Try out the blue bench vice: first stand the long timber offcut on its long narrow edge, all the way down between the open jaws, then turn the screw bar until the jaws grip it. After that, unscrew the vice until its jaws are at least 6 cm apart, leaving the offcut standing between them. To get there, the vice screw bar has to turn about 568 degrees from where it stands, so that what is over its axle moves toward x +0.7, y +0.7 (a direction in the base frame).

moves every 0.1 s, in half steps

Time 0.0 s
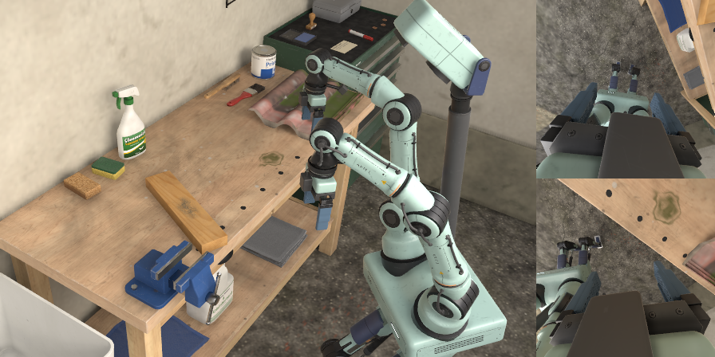C536 R552761674500600500476500597094e611716631 L546744542500600500476500597094e608722523

hold
L480510512501508506500
L452528528506520515500
L424544543507534521500
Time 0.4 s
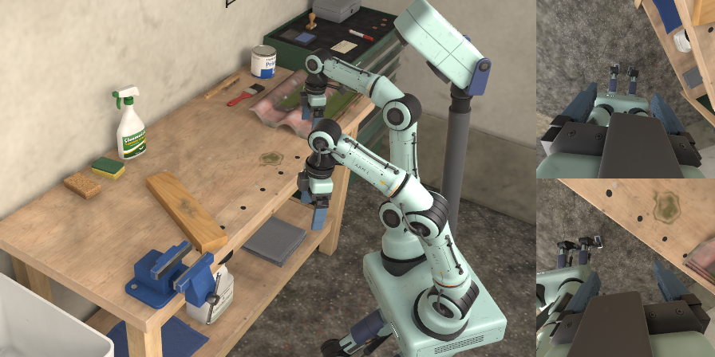C536 R552761674500600500476500597094e611716631 L543746544496600501481498598094e608722523

L407554553511540526500
L400558558511544528500
L398558558512544530500
L400558560512544532500
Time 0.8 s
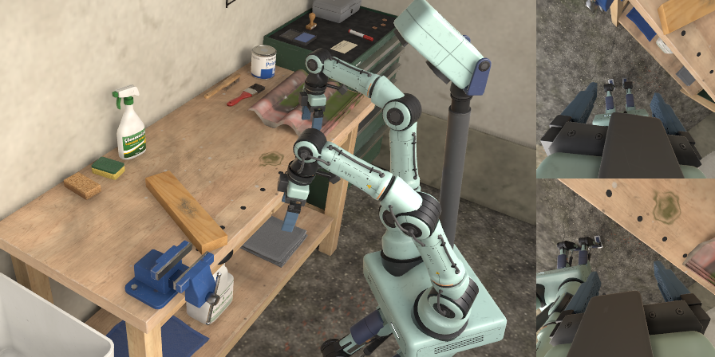C536 R552761674500600500476500597094e611716631 L528755553483598509505491600094e604725524

L400556560512544532500
L400556560512544532500
L400556560510544531500
L400556560510544530500
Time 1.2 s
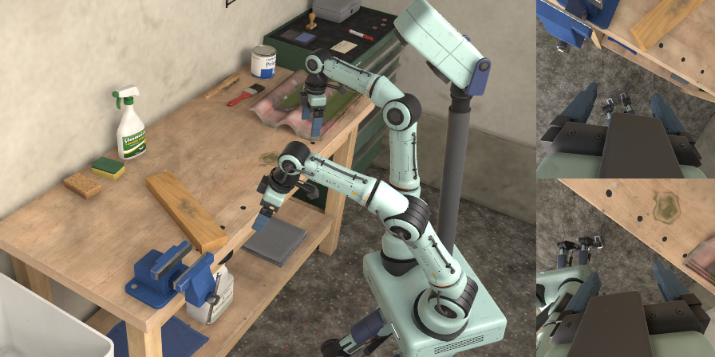C536 R552761674500600500476500597094e611716631 L512763562471594521530488595094e598728525

L400556560512544530500
L400554560512544530500
L402556560512544532500
L406558559512542532500
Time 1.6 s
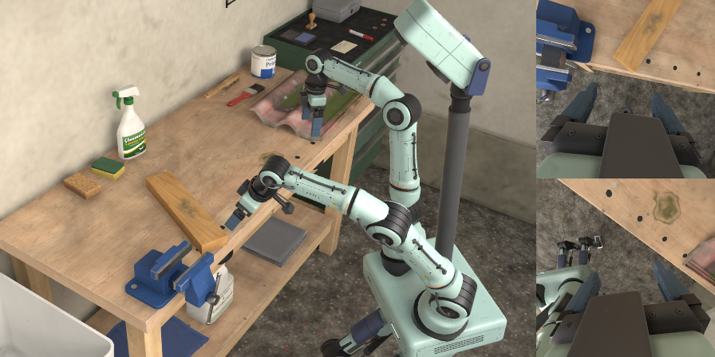C536 R552761674500600500476500597094e611716631 L497772571464587534553489584094e589735527

L412564558512542530500
L423572555510542530500
L433580550511540528500
L446590548511540528500
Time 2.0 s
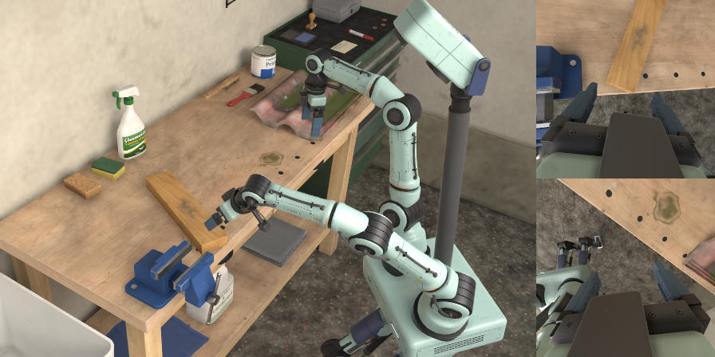C536 R552761674500600500476500597094e611716631 L485783580461579547572494570094e580744528

L456598543511538528500
L470584533509530521500
L481556520
L493526509503508506500
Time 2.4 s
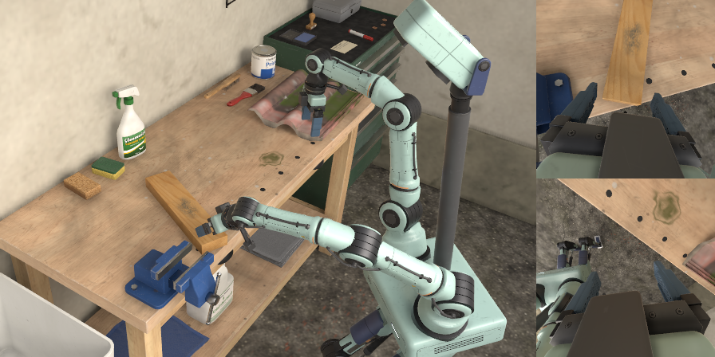C536 R552761674500600500476500597094e611716631 L481795585461572557582499558094e575752526

hold
hold
hold
L498504500
L495524507
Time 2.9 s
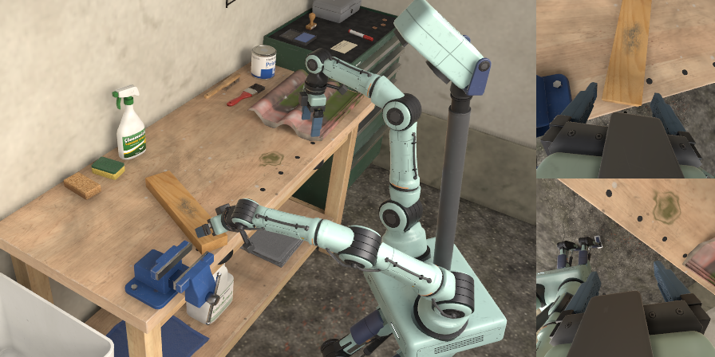C536 R552761674500600500476500597094e611716631 L481796585460572557582500557094e574753526

L490546515
L488556519
L488554517
L488546515
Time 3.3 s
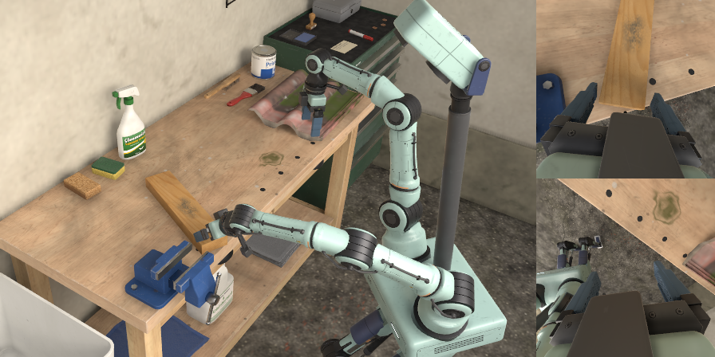C536 R552761674500600500476500597094e611716631 L479802587461572557582500557094e572757527

L490538513
L493530509
L495518505
L498510504
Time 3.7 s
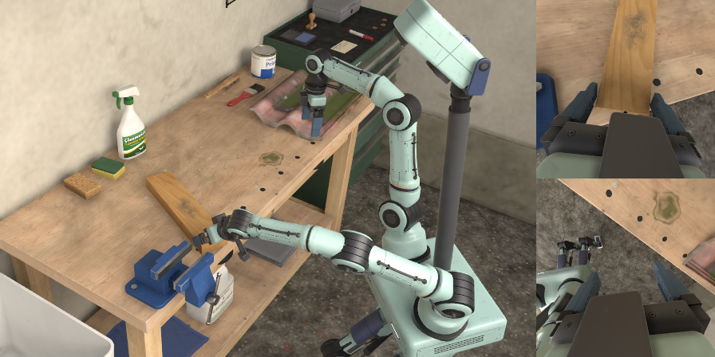C536 R552761674500600500476500597094e611716631 L478808589461572557582500557094e571760528

L500504502
hold
L500500500500502500460
L500500500500502500460
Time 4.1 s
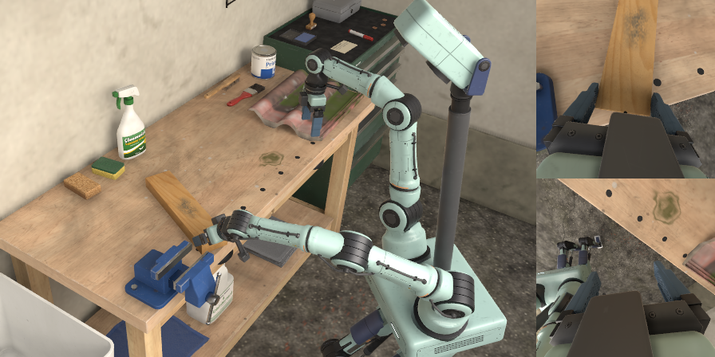C536 R552761674500600500476500597094e611716631 L478809589460572557582500557088e570760528

L500500500500502500490
L500500500500500500490
L502500500500500500490
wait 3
L525500511500490500500
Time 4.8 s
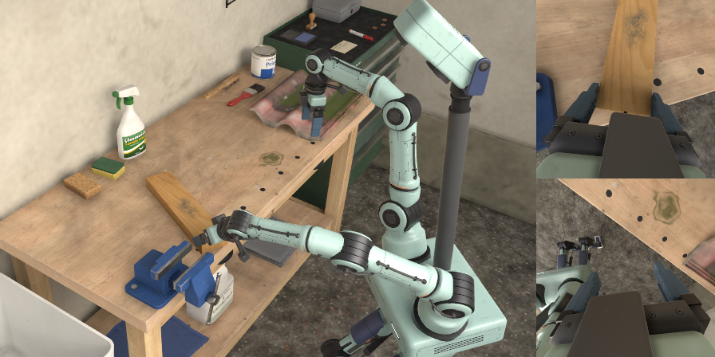C536 R552761674500600500476500597094e611716631 L478809589460572557582500557089e570760528

L548500520500478500500
L571500531500468500500
L580500534500464500500
L580498536500462500500
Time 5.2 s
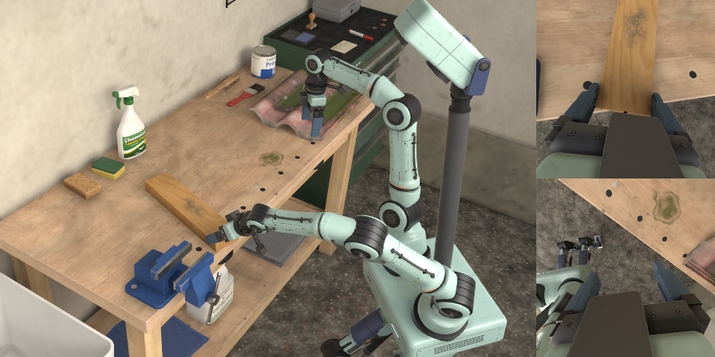C536 R552761674500600500476500597094e611717631 L486809593453572551574501568089e577748529

L578496536502464498500
L565492532511466491500
L553488527520472484500
L542484521531474478500
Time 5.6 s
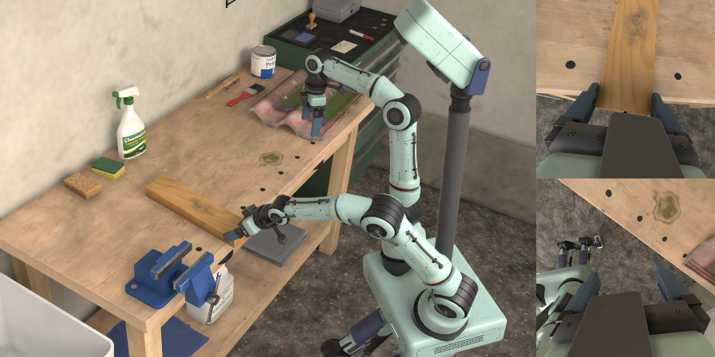C536 R552761675500600500476500597094e611717631 L497809599447572544560496580089e587737536

L534482516537476476500
L533482514541476477500
L531484514541476479500
L527484509541480479500
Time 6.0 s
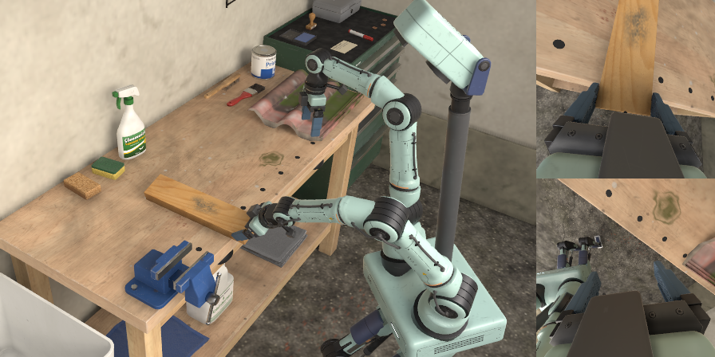C536 R552761674500600500476500597094e611716631 L503806601450569552546470583089e588736532

L520486504543482479500
L511486495543488479500
L501488488545494479500
L494490481545496477500
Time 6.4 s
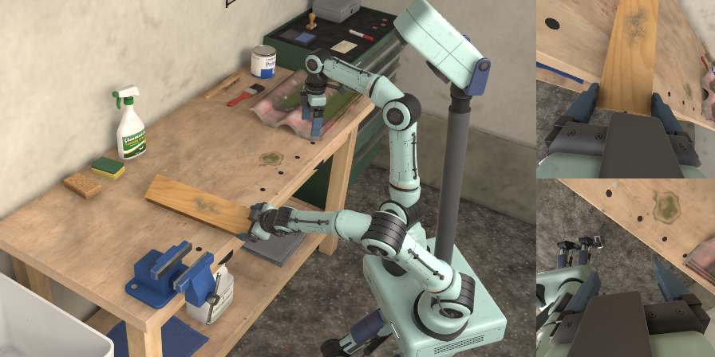C536 R552761674500600500476500597094e611716631 L504805601454562563538450578089e586738522

L491492479547498478500
L489494478545498477500
L489494476545498477500
L489496476545498479500
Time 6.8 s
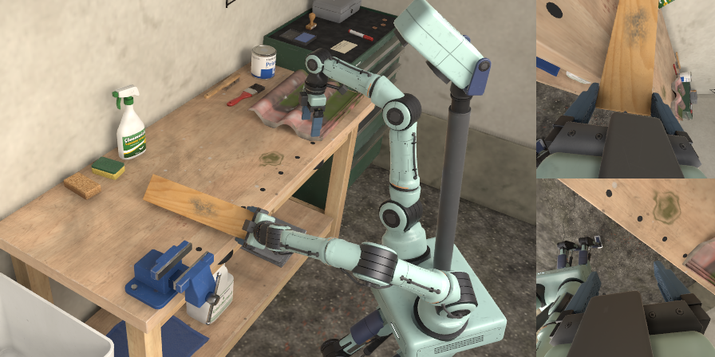C536 R552761674500600500476500597094e611716631 L503803599461550577530428562089e580749508

L489498476545498479500
L489500476543498479500
L489502476543498479500
L489504476543498479500
